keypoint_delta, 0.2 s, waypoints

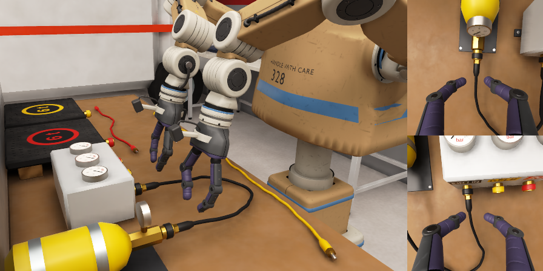R -106 340 749, -24 97 -10, -37 0 93, 33, tips 0 -26 146, 0 24 147. L -12 340 576, -23 96 -15, -56 0 83, 33, tips 0 25 146, 0 -25 146. Base. Camera 448, 0 35 94, 100 -1 0

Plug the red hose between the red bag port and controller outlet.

R495499518490499504502498517t500499500i500502500 L501498504500502490518500493t500501500i500498500 B500500500
